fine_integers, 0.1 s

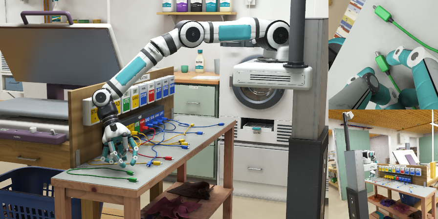R 471 495 41, -48 22 -85, 77 -36 -53, 39, tips 0 28 101, 20 -7 147, 16 22 108, -16 22 108, -20 -6 147. Base. Camera -346 2102 562, 38 -91 -18, -92 -38 0
47056,49507,4112,-22238,-14188,4098,3878,0,2819,10054,1961,-654,14665,1588,2180,10791,-1596,2179,10847,-1960,-609,14715,0,0,0

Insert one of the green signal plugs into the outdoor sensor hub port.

46899,48941,2409,-22199,-14323,4035,3859,0,2826,10046,1968,-664,14662,1596,2191,10807,-1571,2209,10775,-1958,-612,14723,-1,-5,1
